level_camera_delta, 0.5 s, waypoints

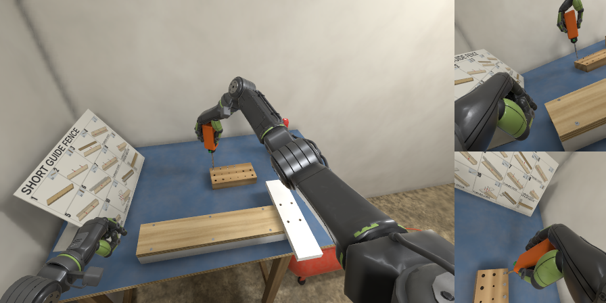R -65 446 625, -3 100 1, -95 -3 30, 34, tips 15 22 124, 21 71 125, 4 71 125, -12 70 121, -28 67 110. L -286 539 312, 28 83 48, 16 46 -87, 0, tips 21 -44 80, 17 -48 124, 6 -44 75, -10 -40 66, -22 -38 59. Base. Camera 1447, 0 63 78, 100 0 0

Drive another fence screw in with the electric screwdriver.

R502500500499501500486t502547478i499472490m501484494r501493498l500502500 L500500500500500500500t500500500i499500500m500501500r500500500l501500501 B500500500
